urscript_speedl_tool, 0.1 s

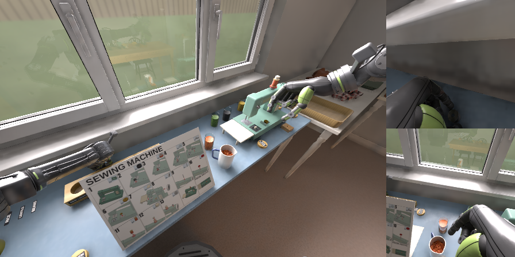R 272 253 351, -45 86 -23, -44 0 90, 23, tips 15 21 124, 15 74 126, 6 43 74, -10 40 66, -21 39 60. L -460 621 400, 3 98 18, 99 -1 -14, 14, tips 15 -26 125, 15 -68 125, 6 -43 74, -10 -40 66, -21 -39 60. Base. Camera 636, 0 68 74, 100 0 0

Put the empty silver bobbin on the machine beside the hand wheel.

speedl(in_tool([0.000, 0.000, 0.000, 0.00, 0.00, 0.00]), a=5) # right
rq_move(195) # right
set_thumb([0.000, 0.000, 0.000]) # right
set_index([0.000, 0.000, 0.000]) # right
set_middle([0.000, 0.000, 0.000]) # right
set_ring([0.000, 0.000, 0.000]) # right
set_little([0.000, 0.000, 0.000]) # right
speedl(in_tool([0.000, 0.000, 0.000, 0.00, 0.00, 0.00]), a=5) # left
rq_move(233) # left
set_thumb([0.001, -0.015, 0.000]) # left
set_index([0.001, 0.019, 0.001]) # left
set_middle([0.000, 0.000, 0.000]) # left
set_ring([0.000, 0.000, 0.000]) # left
set_little([0.000, 0.000, 0.000]) # left
set_base([0.000, 0.000, 0.00])
